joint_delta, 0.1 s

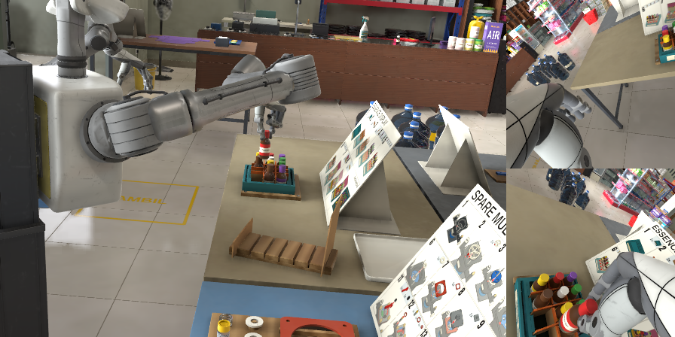R joints 101 36 -89 103 64 -71 91, 683 51 186, 0 0 -100, 100 9 0, 7, tips 16 34 134, 17 65 136, 7 49 68, -11 47 60. L joints 2 74 35 133 78 -98 33, 453 500 246, 0 0 -100, -100 0 0, 104, tips 9 10 133, 25 -112 135, 7 -113 135, -11 -113 131. Torso joints 628. Base. Camera -430 -1271 655, 60 74 -32, 79 -61 7

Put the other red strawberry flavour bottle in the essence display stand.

R490457489468477510516493t501515496i502485495m500499500r500500500 L500500500501500500501500 B500500500
